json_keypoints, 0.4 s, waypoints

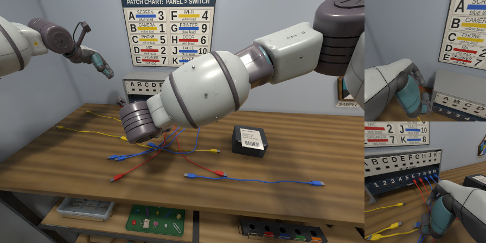R 747 61 82, 43 33 -84, 62 -78 1, 14, tips 24 34 133, 26 83 135, 9 54 93. L 979 256 252, 19 -53 -83, -94 -34 -1, 14, tips 24 -34 133, 26 -82 135, 9 -54 93. Base. Head -5 34. Camera 263 -8 459, 83 -7 -56, -9 -100 0
{"right": {"points": [695.7, 22.0, 182.9, 736.4, 74.8, 81.7, 757.6, 48.0, 82.0], "thumb": [24.1, 33.8, 133.2], "index": [25.8, 82.5, 134.9], "middle": [8.9, 54.3, 92.6]}, "left": {"points": [955.5, 319.1, 351.2, 962.6, 250.2, 251.7, 994.7, 261.7, 251.9], "thumb": [23.8, -34.0, 133.1], "index": [25.8, -82.4, 135.4], "middle": [8.9, -54.5, 93.1]}, "base": [0.0, 0.0, 0.000], "head": [-0.086, 0.592]}

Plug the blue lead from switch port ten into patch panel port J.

{"right": {"points": [691.1, 35.4, 142.3, 725.0, 93.1, 41.2, 749.3, 69.1, 41.4], "thumb": [24.1, 33.5, 133.1], "index": [25.9, 82.6, 134.8], "middle": [9.0, 54.4, 92.7]}, "left": {"points": [955.5, 318.9, 351.4, 963.2, 250.2, 252.0, 994.2, 261.3, 252.1], "thumb": [23.8, -33.8, 133.1], "index": [25.0, -81.9, 134.7], "middle": [8.9, -54.5, 92.3]}, "base": [0.1, -0.3, 0.000], "head": [-0.085, 0.592]}
